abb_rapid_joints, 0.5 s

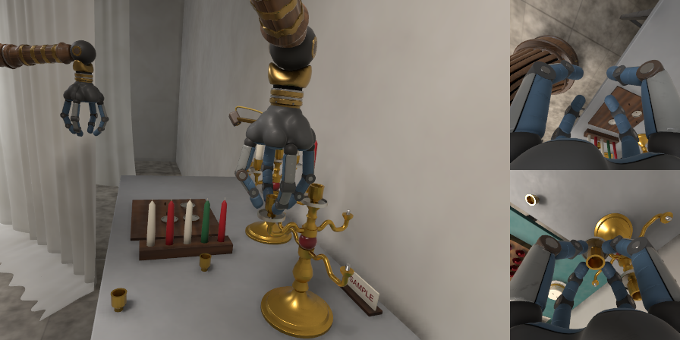R joints 85 93 -109 109 87 -70 55, 536 -562 272, 0 0 -100, 86 -51 0, 38, tips 0 -29 179, 29 0 179, 0 29 179, -29 0 179. L joints 84 66 -100 132 66 -98 -83, 471 359 260, 0 0 -100, 66 75 0, 59, tips 0 40 179, 39 0 179, 0 -39 179, -39 0 179. Torso joints 466. Camera 93 -936 468, 69 68 -24, 71 -69 11
T_ROB_R: MoveAbsJ [84.6,93.4,-109.5,108.9,86.5,-70.4,55.2], vmax, fine, tool0;
T_ROB_R: g_MoveTo 38.5;
T_ROB_R: Set_thumb [0.0,-29.2,179.0];
T_ROB_R: Set_index [28.8,0.4,179.4];
T_ROB_R: Set_middle [0.4,28.8,179.0];
T_ROB_R: Set_ring [-29.2,-0.1,179.0];
T_ROB_L: MoveAbsJ [83.8,66.5,-99.8,131.8,65.9,-98.2,-83.1], vmax, fine, tool0;
T_ROB_L: g_MoveTo 59.4;
T_ROB_L: Set_thumb [0.0,39.7,178.7];
T_ROB_L: Set_index [39.4,0.0,178.9];
T_ROB_L: Set_middle [0.0,-39.3,178.9];
T_ROB_L: Set_ring [-39.3,0.0,178.9];
Set_torso [465.9];

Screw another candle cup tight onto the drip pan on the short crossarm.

T_ROB_R: MoveAbsJ [84.2,94.3,-110.2,108.6,87.7,-69.5,1.1], vmax, fine, tool0;
T_ROB_R: g_MoveTo 38.3;
T_ROB_R: Set_thumb [0.0,-28.4,179.0];
T_ROB_R: Set_index [29.0,0.4,179.3];
T_ROB_R: Set_middle [0.3,29.0,179.0];
T_ROB_R: Set_ring [-28.5,-0.1,178.9];
T_ROB_L: g_MoveTo 59.3;
T_ROB_L: Set_thumb [0.0,40.5,178.6];
T_ROB_L: Set_index [39.3,0.0,178.9];
T_ROB_L: Set_middle [0.0,-39.2,178.9];
T_ROB_L: Set_ring [-39.3,0.0,179.0];
Set_torso [465.1];
